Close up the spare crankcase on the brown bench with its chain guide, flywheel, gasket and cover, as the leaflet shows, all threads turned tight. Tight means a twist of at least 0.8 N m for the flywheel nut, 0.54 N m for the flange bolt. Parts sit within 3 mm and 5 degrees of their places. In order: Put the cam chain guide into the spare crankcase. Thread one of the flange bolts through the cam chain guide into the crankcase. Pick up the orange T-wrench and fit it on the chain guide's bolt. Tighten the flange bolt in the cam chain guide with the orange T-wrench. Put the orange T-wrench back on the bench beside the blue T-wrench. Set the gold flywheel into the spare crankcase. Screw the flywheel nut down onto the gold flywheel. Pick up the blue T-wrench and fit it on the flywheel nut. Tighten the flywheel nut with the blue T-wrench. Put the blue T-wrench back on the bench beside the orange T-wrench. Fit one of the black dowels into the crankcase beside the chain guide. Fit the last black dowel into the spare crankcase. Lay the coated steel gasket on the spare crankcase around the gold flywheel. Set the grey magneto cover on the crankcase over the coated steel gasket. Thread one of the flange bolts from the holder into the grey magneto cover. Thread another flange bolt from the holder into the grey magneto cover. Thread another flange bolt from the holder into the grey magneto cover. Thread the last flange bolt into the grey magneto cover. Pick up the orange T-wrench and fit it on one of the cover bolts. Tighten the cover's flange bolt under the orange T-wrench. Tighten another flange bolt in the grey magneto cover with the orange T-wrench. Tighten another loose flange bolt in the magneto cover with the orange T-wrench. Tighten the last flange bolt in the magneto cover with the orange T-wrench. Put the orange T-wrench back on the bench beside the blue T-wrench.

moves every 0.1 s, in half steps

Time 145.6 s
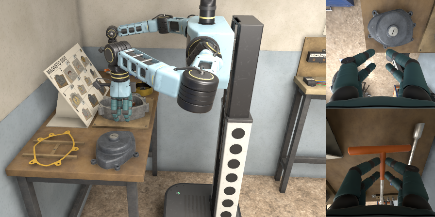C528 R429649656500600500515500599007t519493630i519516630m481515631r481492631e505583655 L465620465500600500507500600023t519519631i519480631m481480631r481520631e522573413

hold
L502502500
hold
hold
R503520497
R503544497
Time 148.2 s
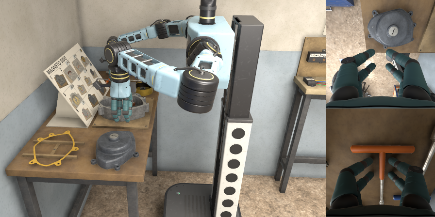C528 R429664656500600500515500599032t519476631i519524631m481526631r481475631e503589653 L465620465500600500507500600023t519519631i519480631m481480631r481520631e522573413

R502492502t500504499i500495499m500494499r500507498
R502482500t500511497i500488496m500485496r500517495
R502468500t500515495i500481492m500479492r500524492
R502458500t500514496i500481493m500480493r500521493
R502454500t500494503i500507503m500508503r500490504
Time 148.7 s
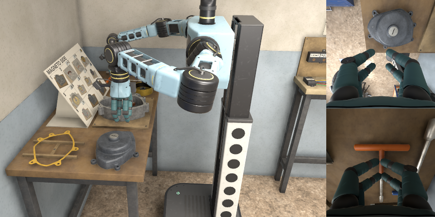C528 R429659656500600500515500599000t519491626i519506625m481508626r481495625e504587654 L465620465500600500507500600023t519519631i519480631m481480631r481520631e522573413

R502460498
R502472500
R502482500m500506502
hold
hold
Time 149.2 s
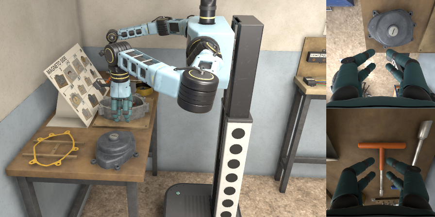C528 R429654656500600500515500599024t519480631i519520631m481521631r481480631e504585655 L465620465500600500507500600023t519519631i519480631m481480631r481520631e522573413

hold
L502498500
R502490500e496488499 L502490500e498490500
R502474500e498470498 L502474500e498472500
R502454500e498454498 L502454500e498456500
R502438500e498446500 L504440499e498446500
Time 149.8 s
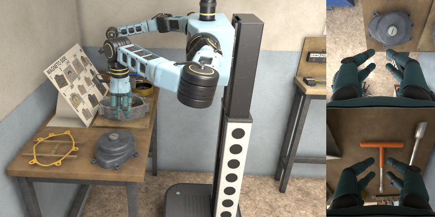C528 R429650656500600500515500599024t519480631i519520631m481521631r481479631e504581655 L465615465500600500507500600023t519519631i519480631m481480631r481520631e522570413

R502436500e498446500 L504436499e498444500
R502444500e498450498 L502444500e498448500
R502452500e498454498 L502450500e498452500
R502458500e498458498 L502458500e498456500
R502460500e498462498 L502462500e498458500
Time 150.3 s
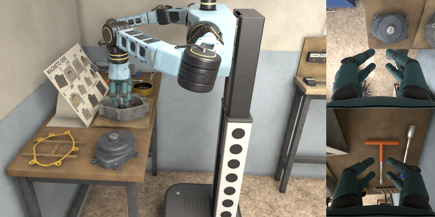C528 R429639656500600500515500599024t519480631i519520631m481521631r481479631e504571655 L465604465500600500507500600023t519519631i519480631m481480631r481520631e522559413

R502470500e497466497 L502472500e500462500
R504484499e497478497 Le500474500
hold
hold
hold
R502498500
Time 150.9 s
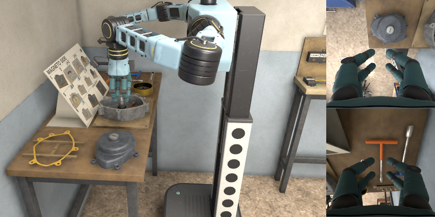C528 R429636656500600500515500599024t519480631i519520631m481521631r481479631e504566655 L465601465500600500507500600023t519519631i519480631m481480631r481520631e522554413

hold
R502496500t500493500i500507500m500507500r500493500
R505488497t500481500i500519500m500519500r500481500
R509480494500498500500t500470500i500530500m500530500r500470500
R516476488500494500500t500464500i500537500m500537500r500463500
R522478481500490500500t500473499i500530499m500530499r500470499
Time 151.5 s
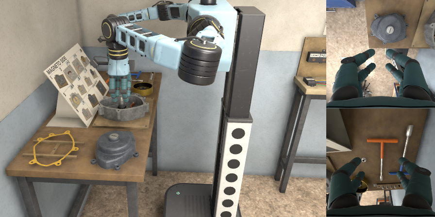C528 R430633655500600500513500599092t519444632i519553632m481553632r481447632e506565656 L465601465500600500507500600023t519519631i519480631m481480631r481520631e522554413

R529482475500488500500t500484499i500519499
R535486472500486500500
R538490469500484500500
R543492464500484500500
R547494461498482500500m500501500r500499500
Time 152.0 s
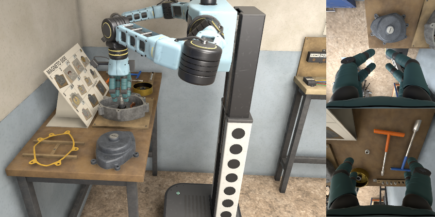C528 R438631648500600500502500600111t519434631i519566631m481566631r481435631e512564660 L465601465500600500507500600023t519519631i519480631m481480631r481520631e522554413

R550496456498480498500
R552498456498480498500
R551500454500480498500
R552500456500480500500 L502500500
R552502456500480500500
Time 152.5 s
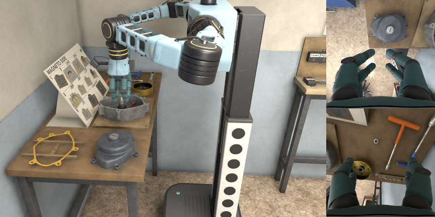C528 R448631639500600500487500599111t519434631i519566631m481566631r481434631e519563663 L465601465500600500507500600023t519519631i519480631m481480631r481520631e522554413

R554502456498480498500
R552504456498480498500
R550506456500480498500
R548506459500480498500
R546506459500482500500
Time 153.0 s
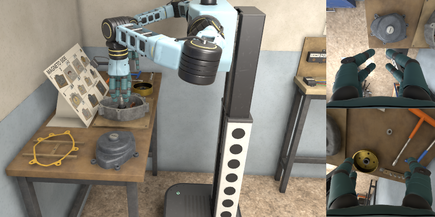C528 R459632630500600500472500596111t519434631i519566631m481566631r481434631e525563665 L465601465500600500507500600023t519519631i519480631m481480631r481520631e521554413

R543508462498484500500
R539508465498484500500
R538510469500486498500
R537510472500486498500
R533510472500488500500
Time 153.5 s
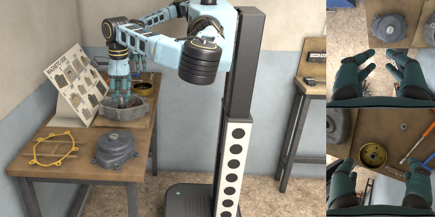C528 R467634623500600500462500592111t519434631i519566631m481566631r481434631e528563665 L465601465500600500507500600023t519519631i519480631m481480631r481520631e521554413

R529510475500488500500
R528512478500490500500
R524514480500490500500
R521516483
R515516486498494500500
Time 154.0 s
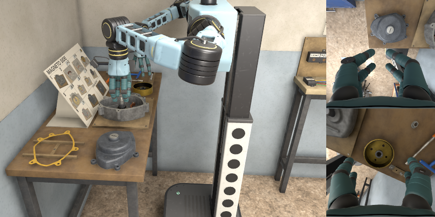C528 R471637618500600500455500590111t519434631i519566631m481566631r481434631e529563665 L465601464500600500507500600023t519519631i519480631m481480631r481520631e521554413

R512516491
R509514494
R507512496
R503508497
hold
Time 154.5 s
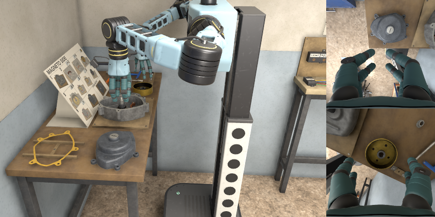C528 R473640617500600499454501589111t519434631i519566631m481566631r481434631e529564665 L465601464500600500507500600023t519519631i519480631m481480631r481520631e521554413

hold
hold
R500516500
R500532500
R500544500
R498548498
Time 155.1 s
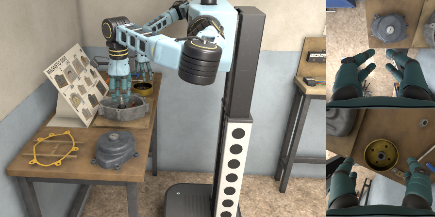C528 R472644617500600499454501589111t519434631i519566631m481566631r481434631e527565665 L465601464500600500507500600023t519519631i519480631m481480631r481520631e521554413

R498548500
R500546498500500500500
R500532500
R502518498
R500506500
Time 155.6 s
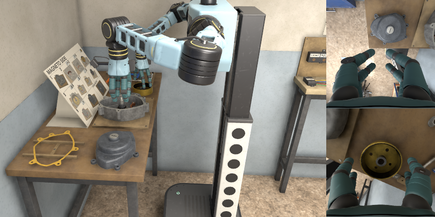C528 R472652617501600499454501589111t519434631i519566631m481566631r481434631e524568664 L465601464500600500507500600023t519519631i519480631m481480631r481520631e521554413

hold
hold
hold
R502508502e494494499
R502516502e491498498
R502520500
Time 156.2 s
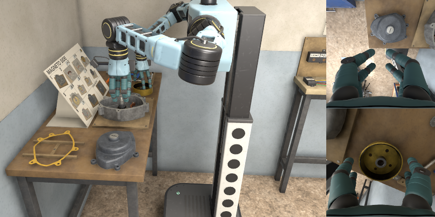C528 R472655617500600499454501589111t519434631i519566631m481566631r481434631e524568664 L465601464500600500507500600023t519519631i519480631m481480631r481520631e521554413

R502522500
R502522500
R502522500
R502518500
R502514500t500506500i500494500m500494500r500506500
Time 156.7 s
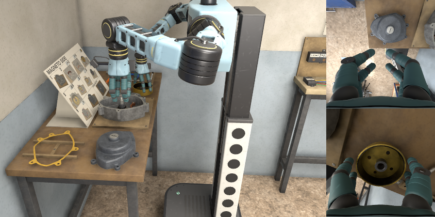C528 R472659617500600499454501589111t519434631i519566631m481566631r481434631e522569663 L465601464500600500507500600023t519519631i519480631m481480631r481520631e521554413

Rt500512500i500488500m500487500r500512500
Rt500511500i500488500m500488500r500512500
Rt500508500m500501500
Rt499509503i500484504m500483504r500516504
R502498500t499521503i500465503m500463503r500535503
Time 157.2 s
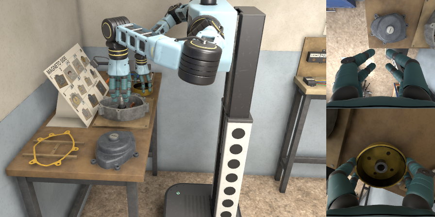C528 R472660617500600499454501589099t519443631i519559631m481561631r481442631e522570663 L465601464500600500507500600023t519519631i519480631m481480631r481520631e521554413

Rt500531502i500449499m500446498r500549499
Rt500531501m500448498
hold
Rm500450498r500549498
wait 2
R501470494
R497438484
R490404461
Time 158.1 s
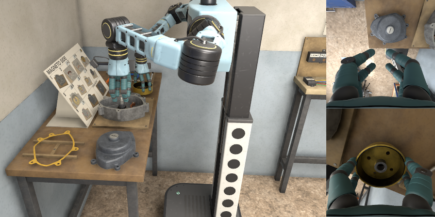C528 R471656616500600499455501589097t519444632i519557632m481559632r481442631e522569663 L465601465501600500507500600023t519519631i519480631m481480631r481520631e521554413

R484388436
R475380403
R467388376
R461404357e380498436
R457422348e369498416
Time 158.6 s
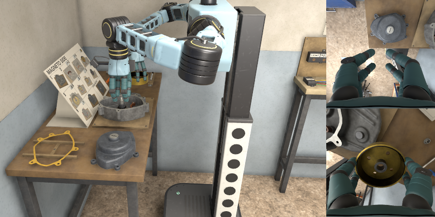C528 R466634596500600500455500589097t519444632i519557632m481559632r481442631e509567658 L465601465500600500507500600023t519519631i519480631m481480631r481520631e521554413

R458438343500500500500e372500399
R460452343e381500385
R463466348e398504381
R466480360e417504383
R470496380e438506395
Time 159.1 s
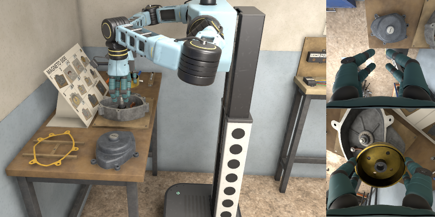C528 R456626564501600500455500589097t519444632i519557632m481558632r481442631e485568634 L465602464500600500507500600023t519519631i519480631m481480631r481520631e522554413

R475508403
R481518432
R489524457
R496520480
R499512494
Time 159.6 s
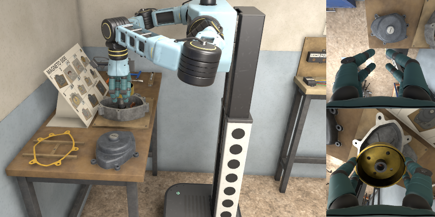C528 R452630548501600500455500589097t519444632i519557632m481558632r481442631e479570620 L465602464500600500507500600023t519519631i519480631m481480631r481520631e522554413

hold
hold
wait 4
R505494503
hold
hold
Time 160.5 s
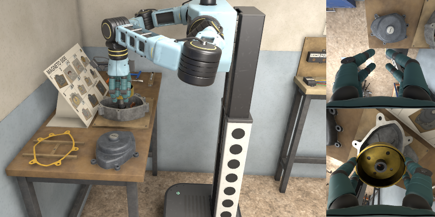C528 R452631548500600500455501589097t519444632i519557632m481558632r481442631e479571620 L465602464500600500507500600023t519519631i519480631m481480631r481520631e522555413

hold
R502508502
R502520502
R502532502
R500532502
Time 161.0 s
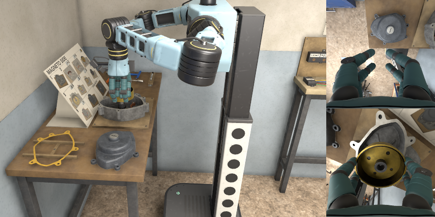C528 R452635548501600500455501589097t519444632i519557632m481558632r481442631e479572620 L465602464500600500507500600023t519519631i519480631m481480631r481520631e522555413

R502528502500502500500
R502520502
R502514502
R505514503t499531501i501452498m501451498r501549498
R505514503
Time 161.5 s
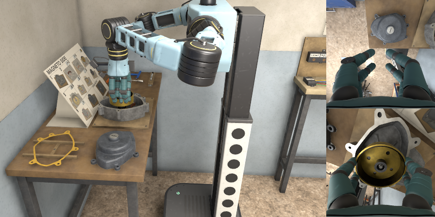C528 R452640548500600500455501590097t520444632i519557632m481558632r481442631e479574619 L465602464501600500507500600023t519519631i519480631m481480631r481520631e522555413

R505512503
R505512503
R505512503
hold
R505502505
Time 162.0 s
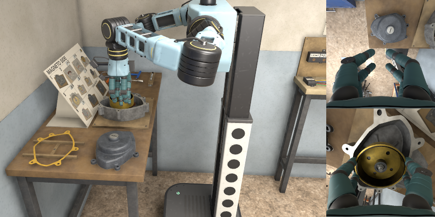C528 R452643548500600500456501590097t519444632i519557632m481558632r481442631e480576619 L465602464500600500507500600023t519519631i519480631m481480631r481520631e522554413

Ri501452498m501451498r501550498
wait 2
R505498505
R505502503t499523502i501463501m501463501r501538501
Rt500508501i500488502m500488502r500513502
Rt500499500i500501500m500501500r500499500
Rt500497500i500503500m500503500r500497500
Rt500495501i500504501m500504501r500495501
R505500503t499493500i500506500m500505500r500495500
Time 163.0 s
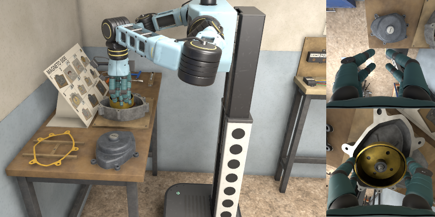C528 R452644548501600500456501590106t520439631i519561631m481562631r481438631e480576619 L465602464500600500507500600023t519519631i519480631m481480631r481520631e522554413

Rt499493500i500505500r500496500
Rt499497500
hold
R502492502t500501500
R502486502
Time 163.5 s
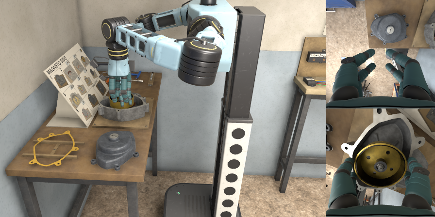C528 R452643548501600500455501590111t519434632i519566631m481566631r481434631e480576619 L465602464500600500507500600023t519519631i519480631m481480631r481520631e522554413

R503474503
R503464503
R502458502
R502458502
R500468502
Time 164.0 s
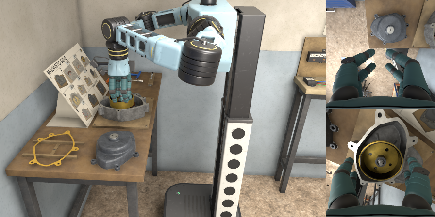C528 R452636548501600500455501590111t519434631i519566631m481566631r481434631e479573620 L465602464500600500507500600023t519519631i519480631m481480631r481520631e522554413

R500478502
hold
hold
hold
hold
R503488512500498500500t500512500i500488500m500488500r500512500
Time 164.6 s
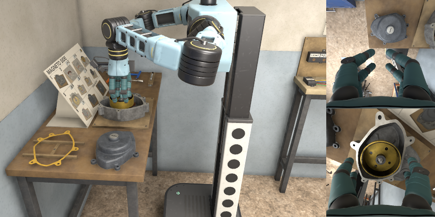C528 R452634548501600500455501590111t519434631i519566631m481566631r481434631e479572620 L465602464500600500507500600023t519519631i519480631m481480631r481520631e522554413

R503480522
R502476536500494500500t500510499i500490499m500489499r500511499
R500480549500492500500t500510499i500491499m500490499r500510499
R499486562502488498500t500511500i500490500m500489500r500511500
R497492570502488498500t500512500i500489500m500488500r500512500
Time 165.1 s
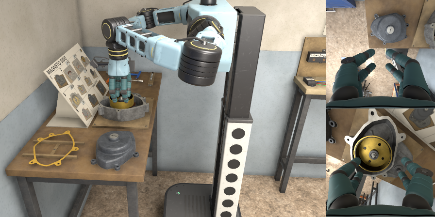C528 R452630556501600500451501587082t519452631i519551631m481549631r481450631e481570626 L465601464500600500507500600023t519519631i519480631m481480631r481520631e522554413

R497496579502486498500t500512500i500489500m500487500r500512500
R496498585502486498500t500511500i500489500m500488500r500511500
R495502591502484498500t500512500i500489500m500488500r500512500
R496504593502484498500t500512500i500489500m500488500r500512500
R494506593502484498500t500512500i500488500m500488500r500512500
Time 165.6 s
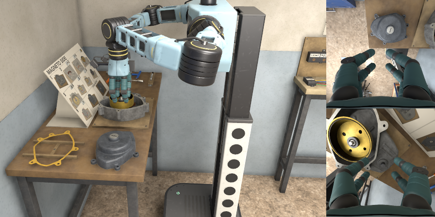C528 R450630574502600501442501582048t519470631i519535631m481532631r481467631e488568639 L465601464500600500507500600023t519519631i519480631m481480631r481520631e522555413

R493508592502484498500t500505500i500488500m500489500r500511500
R491508592502484498500t500505500i500494500m500495500r500506500
R491510592503486497500i500494500m500496500r500505500
R491512592504486499500t500504499i500495499m500496499r500504499
R491514592504486499500t500507498i500489497m500489497r500511497
